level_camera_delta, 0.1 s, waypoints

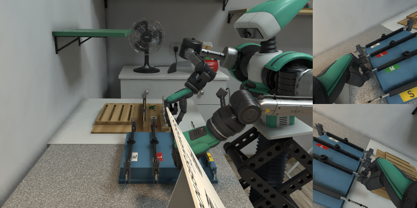R 71 351 888, -4 96 -26, -100 -4 0, 0, tips 16 38 123, 16 61 126, 7 45 63, -10 43 56, -22 42 51. L 78 350 589, -5 97 25, 100 3 6, 0, tips 16 -36 124, 16 -59 126, 6 -45 63, -10 -43 56, -22 -42 51. Base. Camera 421, 1 30 95, 100 -2 0

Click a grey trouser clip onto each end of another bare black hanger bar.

R500499500500500500502t500498500i499502500m500500500r500500501l500500500 L498501500500501499503t500503500i499498500m500500501r500501501l501500500 B500500500
